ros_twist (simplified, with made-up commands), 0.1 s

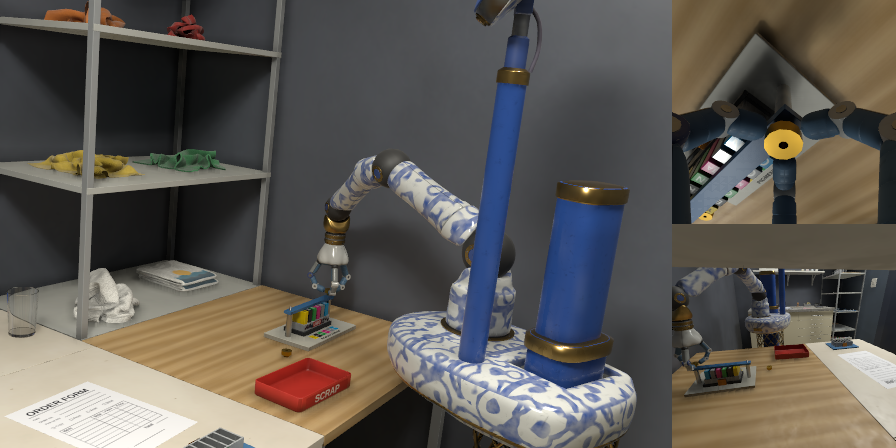R 647 -45 93, 0 0 -100, -83 -55 0, 28, tips 0 -22 132, 19 11 133, -19 12 132. Base. Camera -920 1199 687, 77 -61 -19, -60 -79 10

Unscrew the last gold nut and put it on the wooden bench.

twist: {linear: {x: 0.000, y: 0.000, z: 0.000}, angular: {x: 0.00, y: 0.00, z: 0.00}}
gripper: {position: 0.025}
thumb: {thumb_x: 0.000, thumb_y: 0.025, thumb_z: 0.011}
index: {index_x: -0.029, index_y: -0.010, index_z: -0.001}
middle: {middle_x: 0.021, middle_y: -0.011, middle_z: 0.010}
cmd_vel: {linear: {x: 0.000, y: 0.000}, angular: {z: 0.00}}
